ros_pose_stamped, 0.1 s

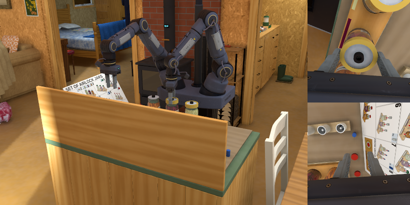R 577 -255 250, 0 0 -100, 0 -100 0, 36. L 375 17 145, -1 0 -100, 95 30 -1, 74. Base. Camera 1903 857 783, -79 -50 -35, -52 85 -3
right_pose: {position: {x: 0.5771, y: -0.2548, z: 0.2500}, orientation: {x: -1.000, y: -0.002, z: 0.001, w: 0.001}}
right_gripper: {position: 0.0356}
left_pose: {position: {x: 0.3747, y: 0.0172, z: 0.1449}, orientation: {x: -0.590, y: -0.807, z: 0.002, w: 0.002}}
left_gripper: {position: 0.0745}
base: {forward: 0.0000, left: 0.0000, turn_left: 0.000}

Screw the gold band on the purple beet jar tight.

right_pose: {position: {x: 0.5770, y: -0.2546, z: 0.2502}, orientation: {x: -1.000, y: -0.002, z: 0.001, w: 0.001}}
left_pose: {position: {x: 0.3746, y: 0.0177, z: 0.1452}, orientation: {x: -0.604, y: -0.797, z: 0.002, w: 0.003}}
left_gripper: {position: 0.0345}
base: {forward: -0.0001, left: 0.0000, turn_left: 0.000}
